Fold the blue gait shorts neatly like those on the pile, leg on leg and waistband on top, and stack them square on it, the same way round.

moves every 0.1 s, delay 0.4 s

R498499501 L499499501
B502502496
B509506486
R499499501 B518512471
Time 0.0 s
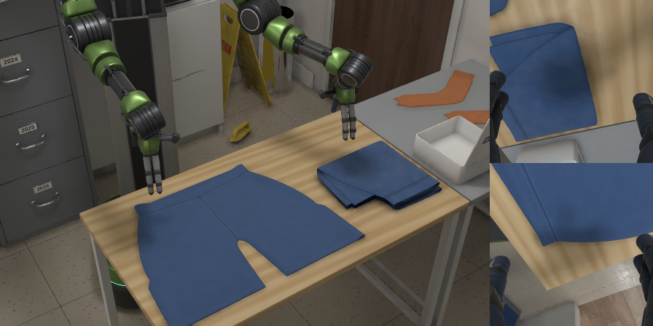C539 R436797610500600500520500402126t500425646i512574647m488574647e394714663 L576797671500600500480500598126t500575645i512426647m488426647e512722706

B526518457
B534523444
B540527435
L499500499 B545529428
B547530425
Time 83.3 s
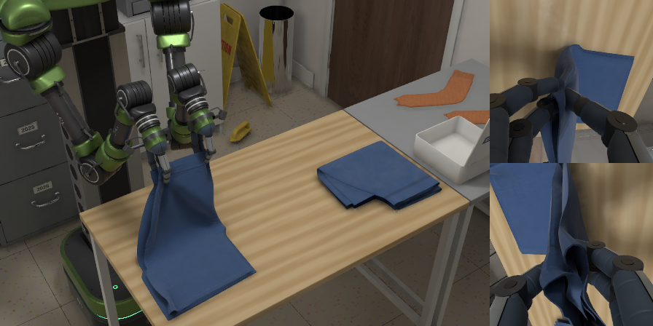C539 R446791597517597483451523584000t500491646i512507648m488506648e391815644 L474791616508597478556477421000t500496642i512479644m488491649e452815683

R513499480 L513500480500500500500
R513501480500499500500 L513500479500499500500
R514502479 L514501479
R513503479500499500500 L514501478500499500500
R514504479 L514503478
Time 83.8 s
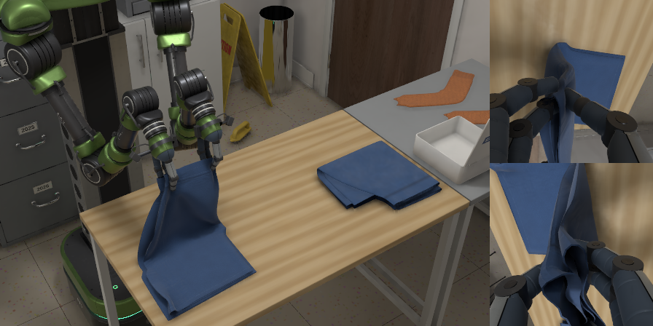C539 R451791589516597484450522584000t500491646i512507648m488506648e394812640 L479791608508597479557478421000t500496642i512479644m488491649e454813679

R514504479500499500500 L514504478500499501500
R514505479501499500500 L515505479501499501500
R513507479 L515507479
R514511480501499501500 L514510480501500501500
R514515481 L513514480
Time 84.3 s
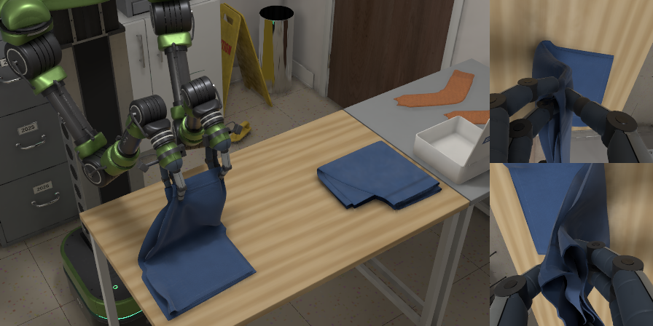C539 R457792580515598485449521583000t500491646i512507648m488506648e396809635 L485791598507598479558479421000t500496642i512479644m488491649e457809674

R513518481501500501500 L514518481501500501500
R513521481501500501500 L514522481501500501500
R513524481502500501500 L514525481502500501500
R513526481502499501500 L513527481
R513526481502499501500 L513528481502501501500
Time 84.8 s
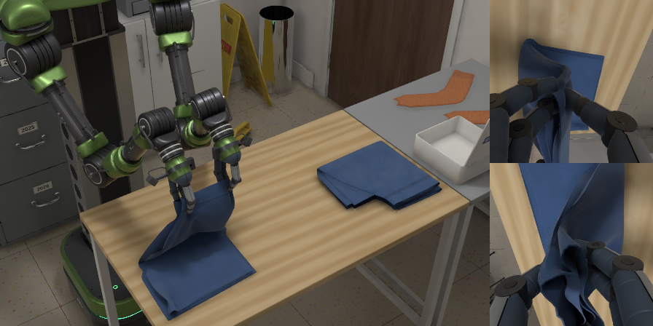C539 R463796572514598486448519583000t500491646i512507648m488506648e398806631 L491795589506598481559481422000t500496642i512479644m488491649e460806671

R513526482 L513527482
R513524482501499501500 L513526482502500501500
R513523482501499501500 L513524482
R513522482502499501500 L513523482501500501500
R512522482 L513523482501500501500
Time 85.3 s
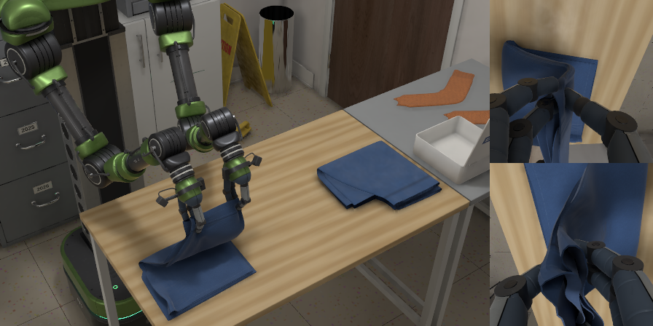C539 R469807563512599489447516583000t500491646i512507648m488506648e398805629 L497806581504599484559484421000t500496642i512479644m488491649e462805670

R512521482502499500500 L512522483501500501500
R512521483 L512521483501500501500
R512520483501499501500 L512521484501500501500
R511519484501499501500 L512520484501500501500
R510518485 L511519485501500501500
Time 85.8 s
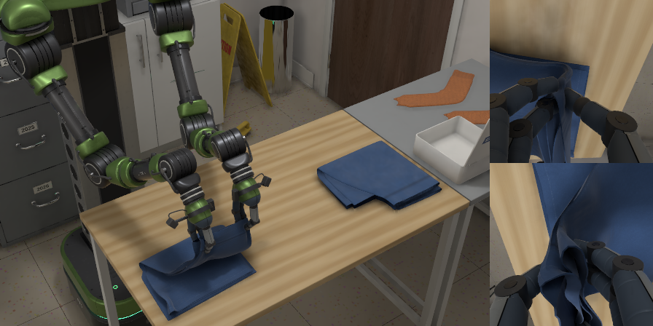C539 R475817555511599492445512583000t500491646i512507648m488506648e400802626 L503816573503599487559488420000t500496642i512479644m488491649e465802668

R510517486501500500500 L510518486
R509516487501500500500 L509516487501500500500
R508514488 L508515488501500500500
R507513489 L507513489501500501500
R507512490500500500500 L507513491501500501500
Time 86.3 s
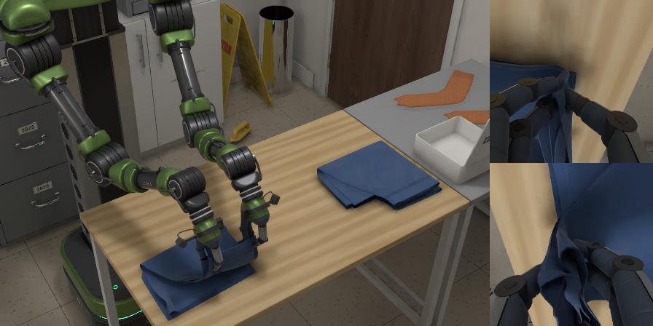C539 R480826548509599495444510582000t500491646i512507648m488506648e403797621 L508825566501599489559490420000t500496642i512479643m488491650e468797664

R506511492 L506512491501500501500
R505510493501500500500 L505511492
R504509493 L505509493501500500500
R504508493 L504509495
R504507494500500500500 L504507495501500500500
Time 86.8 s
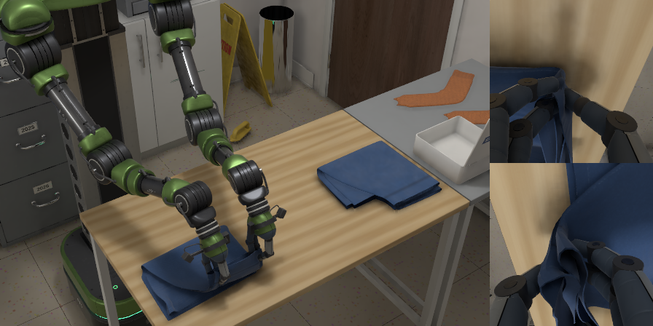C539 R483832543509600496444508582000t500491646i512507648m488506648e405792618 L512832560500600491560493420000t500496642i512479643m488491650e470792660

R503506495 L503507496
L502504497
hold
hold
R499499501
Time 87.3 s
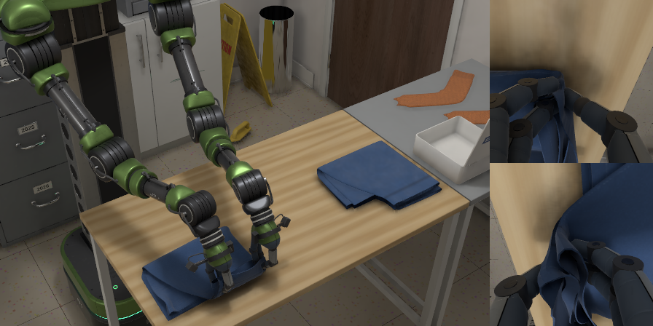C539 R486837540509600497444507582000t500491646i512507648m488506648e408787615 L514837557499600493560495420000t500496642i512479643m488491650e472787656

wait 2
R500499499t500523486i500482490m500481490 L500499500t500487491i500500501m500525488
R501499498499500500500t500505495i500499496m500499496 L501499499t500506499i500495501m500506494
R502498497t500483499i500518499m500517499 L502498498499500500500t500528503i500490503m500491497
R502498497498500499500t500477500i500523500m500524499 L502498498t500533503i500489502m500481498
R503497497t500472501i500527501m500528500 L502497498t500533503i500491502m500477498
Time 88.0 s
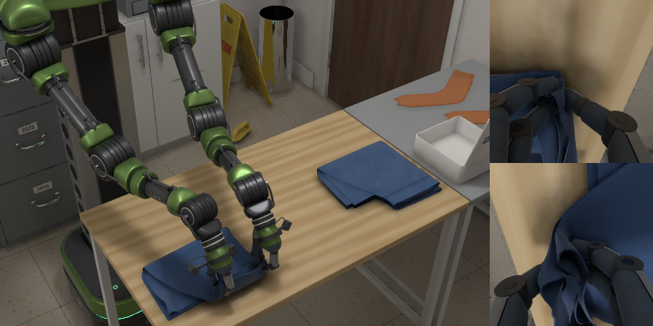C539 R486838539508600497444507582000t500491646i512507648m488506648e408786615 L515838556499600493560495420000t500496642i512479643m488491650e472785655

R502497497498500499500t500484500i500516500m500517500 L502497498499500499500t500520501m500480500
R502497496498500499500t500494500i500507500m500507500 L501497498498500499500t500509500i500498500m500487499
R502497496498500498500i500501500 L501497499t500503500m500491500
R503497496498500498500i500499500 L501496499498500499500m500494500
R503496496497500498500t500504499i500496499m500497499 L502495499t500499500i500501500
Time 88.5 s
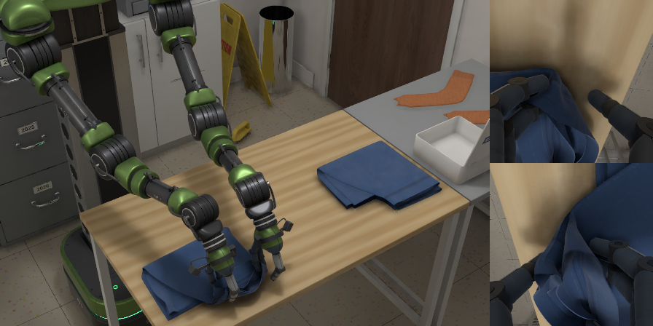C539 R487837537509599495444509582045t500468646i512530647m488530647e409785614 L515838555499600492560494420041t500529645i512468646m488474646e473783654

R503495495497500498500t500506499i500494499m500495499 L502494499498500498500
R503494495496500498500i500496499 L501492499m500499500
R503492494496500498500t500503500m500497500 L501490499498500498500
R504491494496501497500i500499500 L500488499498500499500m500501501
R504490494496501497500 L501487499498500499500
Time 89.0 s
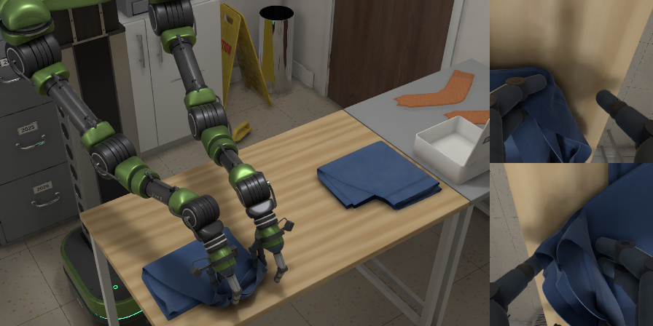C539 R489836535511599492444513582048t500467645i512532646m488532646e409783613 L516836554500599490560492420052t500534645i512466646m488464646e473783654

R503489495 L501487499498500499500i500502501m500502501
R502488497497500498500t500495501i500504501m500504501 L501486499497500499500i500501500
R501487498 L501486499497500498500m500502500
R499486500498500499500 L500487500
R499485501498500499500m500502500 L500486501498500498500
